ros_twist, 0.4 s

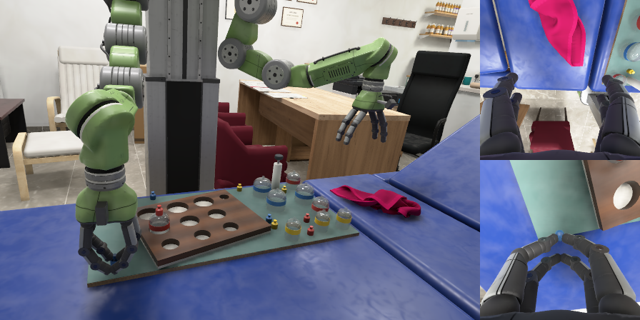R 607 -281 760, 0 0 -100, 20 98 0, 4, tips 18 -9 147, 18 10 147, -18 6 146, -18 -5 146. L 376 469 886, 0 0 -100, 0 -100 0, 126, tips 18 74 147, 18 -74 147, -18 -74 147, -18 74 147. Base. Camera 1113 -274 1134, -86 38 -34, 38 92 7

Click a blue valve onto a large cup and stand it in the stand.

right_twist: {linear: {x: -0.058, y: 0.164, z: 0.120}, angular: {x: 0.00, y: 0.00, z: 0.00}}
right_gripper: {position: 0.000}
right_thumb: {thumb_x: 0.000, thumb_y: 0.009, thumb_z: -0.005}
right_index: {index_x: 0.000, index_y: -0.008, index_z: -0.005}
right_middle: {middle_x: 0.000, middle_y: -0.011, middle_z: -0.006}
right_ring: {ring_x: 0.000, ring_y: 0.010, ring_z: -0.009}
left_twist: {linear: {x: 0.000, y: 0.000, z: 0.000}, angular: {x: 0.00, y: 0.00, z: 0.00}}
left_gripper: {position: 0.126}
left_thumb: {thumb_x: 0.000, thumb_y: 0.000, thumb_z: 0.000}
left_index: {index_x: 0.000, index_y: 0.000, index_z: 0.000}
left_middle: {middle_x: 0.000, middle_y: 0.000, middle_z: 0.000}
left_ring: {ring_x: 0.000, ring_y: 0.000, ring_z: 0.000}
cmd_vel: {linear: {x: 0.000, y: 0.000}, angular: {z: 0.000}}
